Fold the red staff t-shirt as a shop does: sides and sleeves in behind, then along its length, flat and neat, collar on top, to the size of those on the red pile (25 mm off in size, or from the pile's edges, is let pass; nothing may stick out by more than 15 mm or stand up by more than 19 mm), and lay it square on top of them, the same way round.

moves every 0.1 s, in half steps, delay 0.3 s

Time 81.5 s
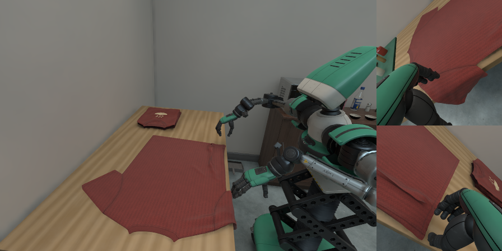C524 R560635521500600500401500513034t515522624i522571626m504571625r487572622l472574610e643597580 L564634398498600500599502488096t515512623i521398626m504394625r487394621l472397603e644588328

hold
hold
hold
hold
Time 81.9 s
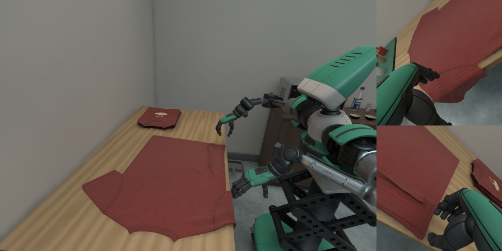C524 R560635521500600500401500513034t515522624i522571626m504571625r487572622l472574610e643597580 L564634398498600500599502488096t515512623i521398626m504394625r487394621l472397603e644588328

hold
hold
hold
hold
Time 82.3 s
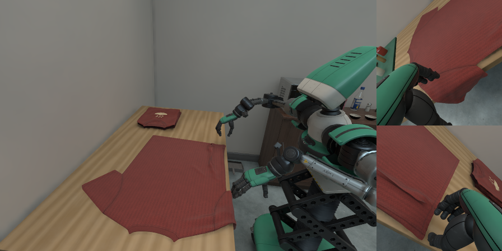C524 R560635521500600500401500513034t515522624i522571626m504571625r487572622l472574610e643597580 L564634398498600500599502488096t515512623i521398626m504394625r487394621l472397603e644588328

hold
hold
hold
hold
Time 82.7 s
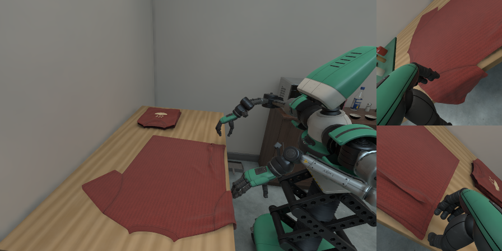C524 R560635521500600500401500513034t515522624i522571626m504571625r487572622l472574610e643597580 L564634398498600500599502488096t515512623i521398625m504394625r487394621l472397603e644588328

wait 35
Li499497499m500508500r500502501
Li497497499m500530494r500520500l501509504
Li495497498m501553474r501556483l504538504
Li495499499m502552453r503562458l507561483
Lm502532456r502543446l505553458
Lr502514461l504526453
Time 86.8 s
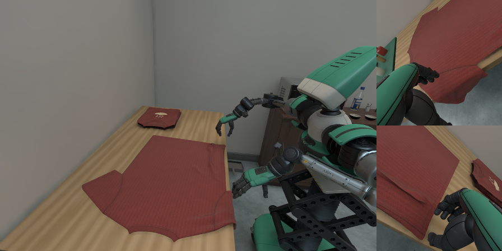C524 R560635521500600500401500513034t515522624i522571626m504571625r487572622l472574610e643597580 L564634398498600500599502488096t515512623i520396625m504404625r487398622l472398604e644588328

Ll501504474
Lr501500495l500500492
Lm500500499l501500498
Lr500500499
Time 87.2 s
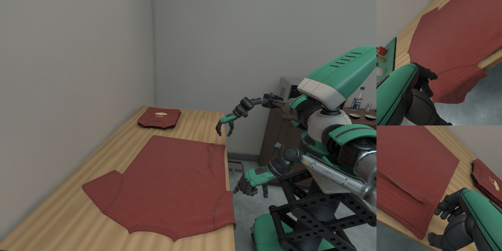C524 R560635521500600500401500513034t515522624i522571626m504571625r487572622l472574610e643597580 L564634398498600500599502488071t515512623i515397625m506456577r489460571l479462571e644588328

Ll501500498
hold
Ll500500499
hold
Ll500499499
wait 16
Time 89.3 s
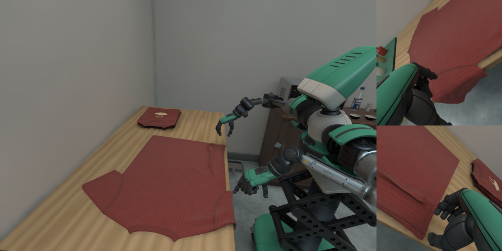C524 R560635521500600500401500513034t515522624i522571626m504571625r487572622l472574610e643597580 L564634398498600500599502488071t515512623i515396624m506456574r490460566l479461560e644588328

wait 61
R498502499 L498500496502506501500t500499501i500499500
R498504499501500498500 L498500493500514503500t500498501i500501500
R497504497500500497500 L496502489499520502500i500501500
R495504496500500497500 L495504490500522500500i500502501
R495506496500500497500 L495506490502524501500t500498501
R495506496501500496500 L496506489502526501500t500498501i500502501
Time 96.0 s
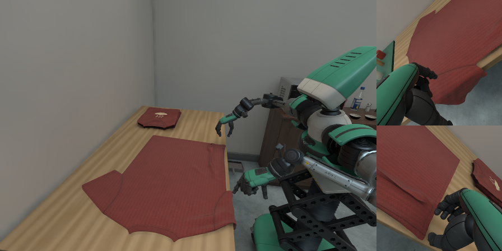C524 R560636520501600500401501513034t515522624i522571626m504571625r487572622l472574610e642598580 L563634397497600500598503481070t515511623i515397624m506456574r490460566l479461560e645588328

R495506496500500494500 L496506486502528501500t500497501i500505502
R495506496 L496508489502530501500t500492502i500511502m500500498r500499498l500500498
R495508496498500496500 L496510489502532501500t500497500i500501500m501500500r500499500l500500499
R495510496498500496500 L496510489500532503500t500489502i500508502m500500499r500500499l500500499
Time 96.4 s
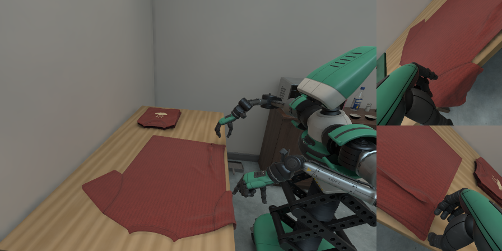C524 R559637520504600500401504513034t515522624i522571626m504571625r487572622l472574610e640598579 L562635395496600501593504465066t515509624i515398625m506456574r490460566l479461560e649587328

R495510496500500494500 L498510490500534503500t500502499i500497499m500500501r500500501l500500501
R497510495500500494500 L499512492499534504500t500499499i500501499e499506502
R495508496500500494500 L499512492498534506500i500496498r500500501e500508500
R495510496 L500514494496534507500t500498499i500495498
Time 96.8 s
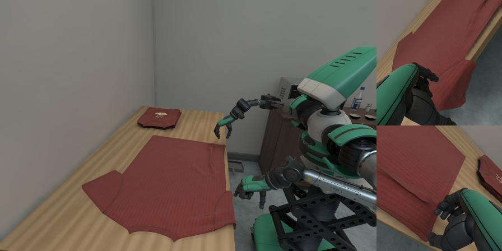C524 R558639519507600499401507513034t515522624i522571626m504571625r487572622l472574610e638599578 L561638392495600502583505445055t515501626i515405627m506456573r490460565l479461559e651587328

R497508497500500497500 L501514498496534510500t500497500i500495498
R497512497500500494500 L503516500495532512500t500496500i500498498
R498510499 L506518500495532514500t500496500i500497499
R498510499500500497500 L506520500494530519500t500487501i500506501m500500498r500500498l501500498
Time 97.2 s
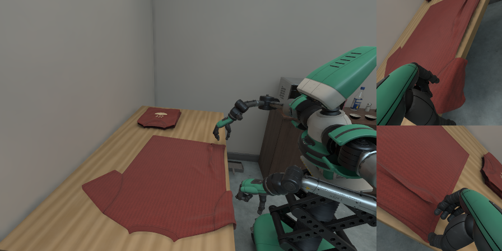C524 R557641518510599499401510513034t515522624i522571626m504571625r487572622l472574610e636600577 L561640391492600501567506426054t515501624i515407627m506456574r490460566l478461560e651588328

R498510499 L506522500493528520500t500498500i500497499m500500501r500501500l501500500
R497510500500500497500 L507522501492528522500t500498500i500503499m500500501r500501500
R499512502 L507524501492526525500i500504498m500500501r500500501l500500501
R500512500e500496500 L510526501493526526500t500496500i500501500
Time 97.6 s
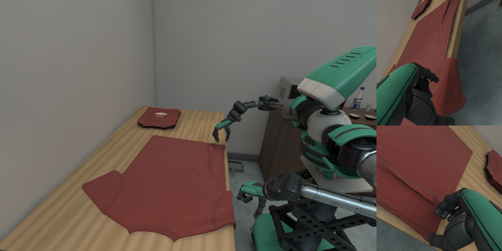C524 R557643517513599499402513513034t515522624i522571626m504571625r487572622l472574610e635601576 L561644391481598500549509413046t515493625i515407627m506456573r490460565l479461559e652588328

R500510500 L510526501493524526500t501481498i501514501m500500497r500499498l500500498
R500508500 L511526499492524525500t500497500i500503500m500501500r500499500l500501500
R500512500 L510528501492524525500t500502500m500500501l500500501
R500512500 L510528501493522526500t499507501i499497499r500500501l500500501e517508502
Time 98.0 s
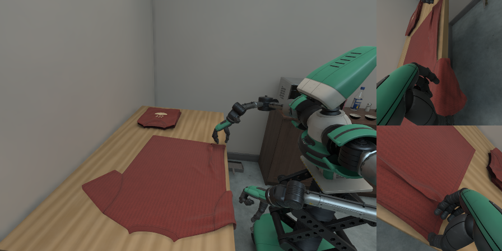C524 R557646517515599499402515513034t515522624i522571626m504571625r487572622l472574610e634602576 L563649391464593499530511405044t515492625i515409626m506456574r490460566l479461560e655588328

R500510500 L510526501495520524500t500498500i500501500e517510502
R500508500 L510524501493520523500t500487499i500510500m500500497r500500498l500500498e514512502
R500508500 L510524501493520520500t500499500i500500499m500500499r500501500l501500500
R500510500 L510526501493518520500t500502500i500503500
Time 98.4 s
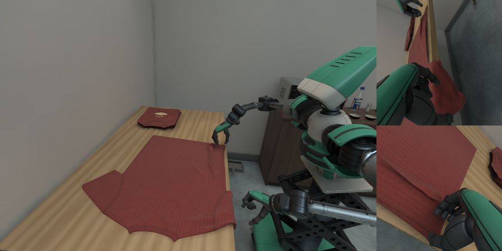C524 R556648517514599499402514513034t515522624i522571626m504571625r487572622l472574610e634602576 L564655391448586501513509401039t515489625i515414626m506456575r490459566l478461560e658588328

R500508500 L510524501494518519500m500500502r500500501l500500501
R500508500 L510522501495516517500t500501500i500503500m500500501
R500506500 L507518501495514514500t500495499i500504499
R500506500 L507516501497512513500t500499500i500501500
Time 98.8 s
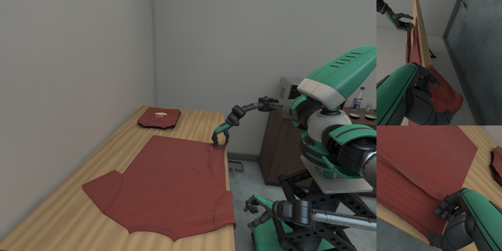C524 R556650518514599499402514513034t515522624i522571626m504571625r487572622l472574610e634603576 L565660391437577504498504400033t515486625i515418626m506456573r490460566l479461559e661590328

L504510501499508507500
Li500499500
Lt500501500
hold
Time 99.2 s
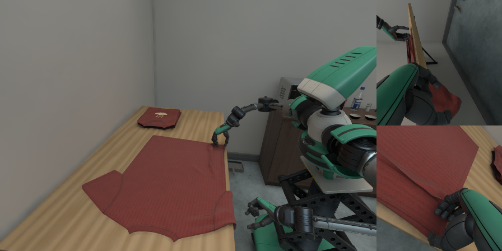C524 R556651517514599499402515513034t515522624i522571626m504571625r487572622l472574610e635603576 L567663392430571509488500401030t515484624i515421625m506456574r490460566l478461560e663593329

hold
R500500500
R500502500
hold
R503502500
R503502500
R500504500
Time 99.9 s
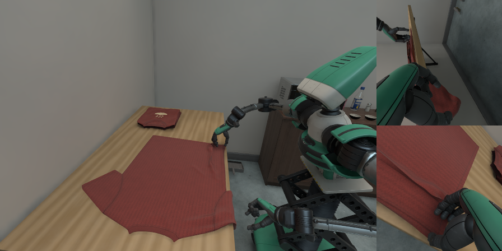C524 R556652518514599499402514513034t515522624i522571626m504571625r487572622l472574610e635603576 L567663392430571509488501401032t515485624i515421625m506456574r490460566l478461560e663593329

R500504500
hold
hold
R500502500
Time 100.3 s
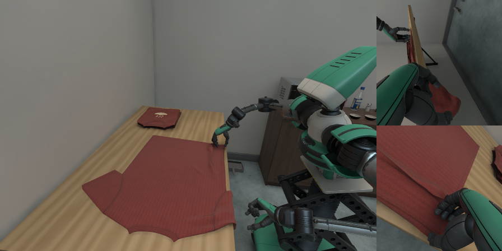C524 R556652517514599499402514513034t515522624i521571626m504571625r487572622l472574610e635603576 L567663392430571509488501401032t515486624i515421625m506456574r490460566l478461560e663593329

R500504500i499501500
hold
R503504500
Ri500501500
R502502501500500500500
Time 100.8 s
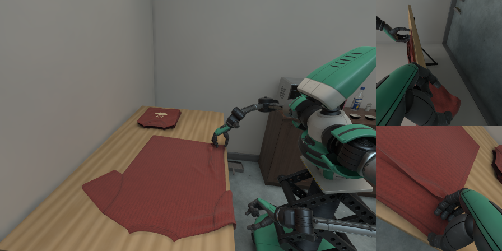C524 R556653517514599499402514513034t515522624i521571626m504571625r487572622l472574610e635604576 L567663392430571509488501401032t515486624i515421625m506456574r490460566l478461560e663593329

hold
hold
hold
R506502500i500501500
R510502498
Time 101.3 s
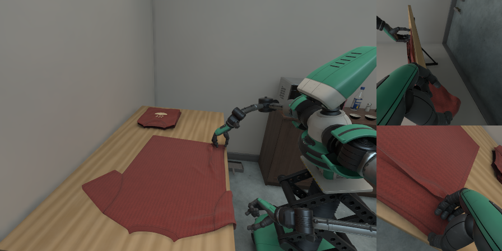C524 R557653517514599499402514512034t515522624i521571625m504571625r487572622l472574610e635604576 L567663392430571509488501401032t515486624i515421625m506456574r490460566l478461560e663593329

R513502498
R513500498
R511500499
R511500499
R511500499
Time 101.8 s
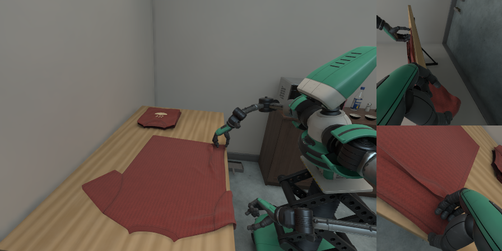C524 R558653517513599499402514512034t515522624i521572625m504571625r487572622l472574610e636604576 L567663392430571509488501401032t515485624i515421625m506456574r490460566l478461560e663593329

R513500498i500499500
R513500498
R511500496
R510500498i500498500
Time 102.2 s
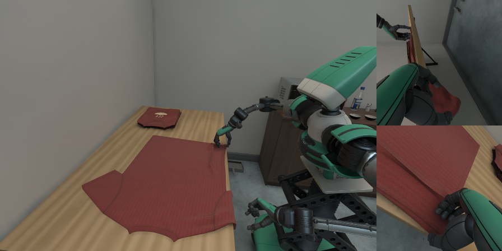C524 R560653517514599499402514513035t515522624i521572625m504571625r487572622l472574610e637603577 L567663392430571509488501401032t515486624i515421625m506456574r490460566l478461560e663593329

R510500498
R511500499
R513500498
R513500498
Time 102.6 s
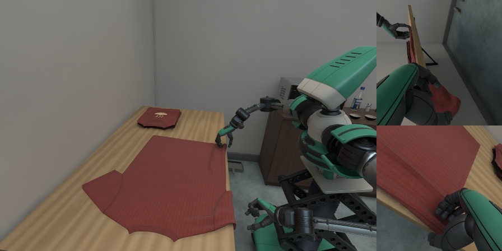C524 R562653516514599499402514512034t515522624i521572625m504571625r487572622l472574610e638603577 L567663392430571509488501401032t515485624i515421625m506456574r490460566l478461560e663593329

R510500498
R506500500i500499499
hold
hold
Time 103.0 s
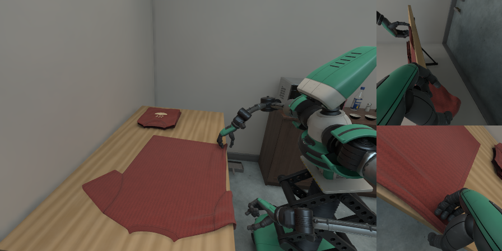C524 R565653516514599499402514513034t515522624i521571626m504571625r487572622l472574610e639603578 L567663392430571509488501401032t515486624i515421625m506456574r490460566l478461560e663593329

hold
R500498500i500501501m500501501
R500494500500500503500
R499488502501500508500t500499500i500502501m500502500r500501500l500501500
R499482504502500513500i500501500
R499480507501500514500i500501500r500502500l500502500
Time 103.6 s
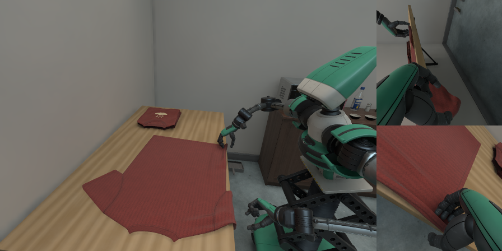C524 R565653516514599499402514512034t515522624i521571625m504571625r487572622l472574610e640603578 L567663392430571509488501401032t515486624i515421625m506456574r490460566l478461560e663593329

R498478506501500514500t500499500i500501500
R498476506501500514500t500499500m500501500
R496476505502500515500i500501500
R498478506502500515500t500498500i500502500m500501500r500501500l500501500
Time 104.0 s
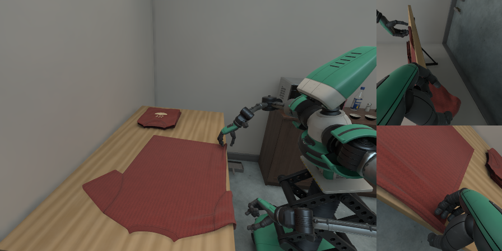C524 R565650517506600499401507513036t515521624i521572625m504573625r487573622l472575610e642602579 L567663392430571509488501401032t515486624i515421625m506456574r490460566l478461560e663593329

R498480506502500513500
R499484504501500511500i500501500
R497490503
hold
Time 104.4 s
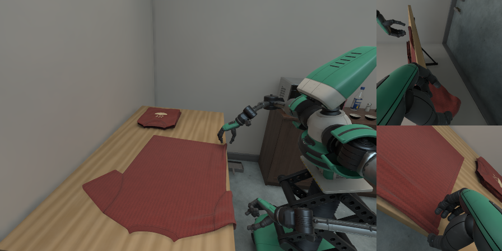C524 R564645518496600501401496513038t515520624i521573626m504574625r487574622l472576610e645600581 L567663392430571509488501401032t515486624i515421625m506456574r490460566l478461560e663593329

hold
hold
Ri500501500
Rt501493501i499509501m500492497r500494498l500499500
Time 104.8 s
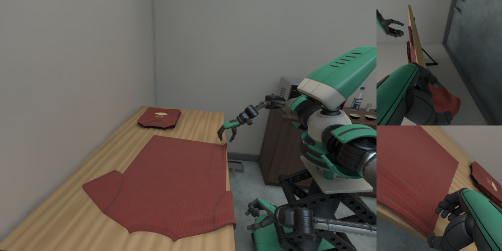C524 R563643519491600501401491513040t514519624i521575626m504574625r487575622l472577610e647599581 L567663392430571509488501401032t515486624i515421625m506456574r490460566l478461560e663593329

Rt501482501i497520501m501478480r501480487l503485496
Rt501474500i495527499m502471460r502468468l506467481
Rt500475498m502479455r502472453l506465463
Ri497512497m501491470r502485461l504479458
Rm501498490r501496479l501493471
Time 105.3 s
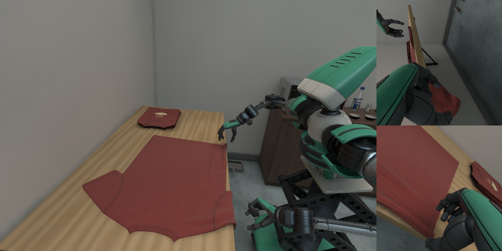C524 R563643519491600501401491513050t515508626i519589627m505558614r488561615l474568608e647599581 L567663392430571509488501401032t515486624i515421625m506456574r490460566l478461560e663593329

Rm500500496
Rr500500498l501500498
Rr500501496l500501496
R497500500l500501497 L497500500 B499500500
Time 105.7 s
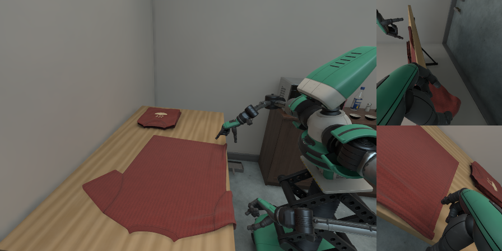C524 R563643518491600501401491513071t515488623i516605624m506543577r490539570l479539564e647599581 L567663392430571509488501401032t515486624i515421625m506456574r490460566l478461560e663593329

R493500502 L492500501 B496500500
R487500502 L485500502 B493500500
R482498503 L482498503 B490500500
R476498503 L478498504 B488500500
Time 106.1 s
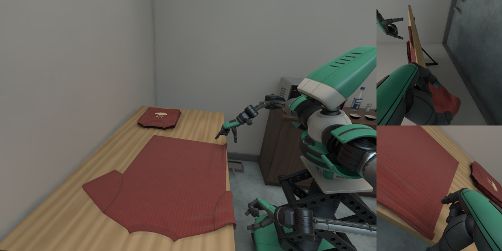C524 R563643518491600501401491512072t515488623i515606624m506544574r490540567l479539560e647600581 L567664392430571509488501401032t515486624i515421625m506456574r490460566l478461560e663593329

R473498503 L473498503 B486500500
R470498503 L472498505 B485500500
R470498503 L472498505 B485500500
R475498502 L473498503 B486500500
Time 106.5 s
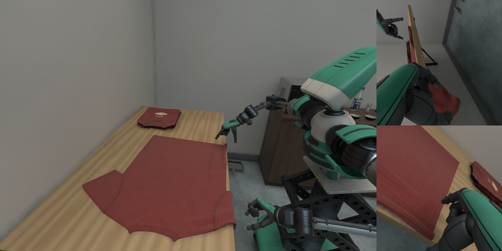C524 R563643519491600501401491513072t515488623i515606624m506544574r490540566l479539560e648600580 L567664392430571509488501401032t515486624i515421625m506456574r490460566l478461560e662593328

R479498503 L477500502 B488500500
R482500503 L483500501 B491500500
R487500502 L490500502 B494500500
hold
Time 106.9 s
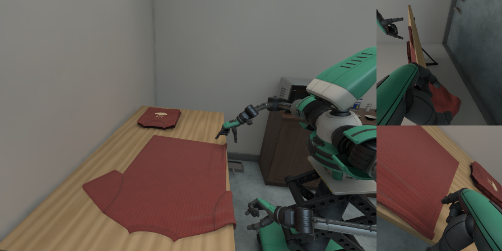C524 R563643518491600501401491513072t515488623i515606624m506544574r490540566l479539560e650602577 L567663392430571509488501401032t515486624i515421625m506456574r490460566l478461560e661593327

hold
hold
R502500501500500503500t500501500i500499500 L499502502
R504500501500500506500t500503501i500498501 L499502502
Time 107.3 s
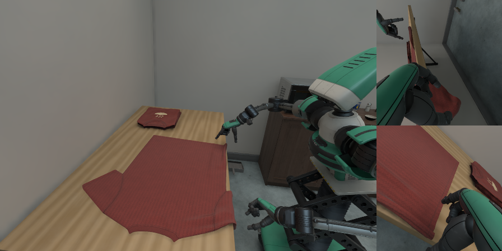C524 R563643518491600501401491513072t515488623i515606624m506544574r490540566l479539560e652602576 L567663392430571509488501401032t515486624i515421625m506456574r490460566l478461560e662593327

R507500501501500508500t500506502i500497501r500500499l500500499 L497504500499500502500
R507502501502500510500t500505501i500496501 L496504502
R507502501502500513500 L496504502500502503500
R506502502502500513500t500502500i500496501 L496504502500502503500
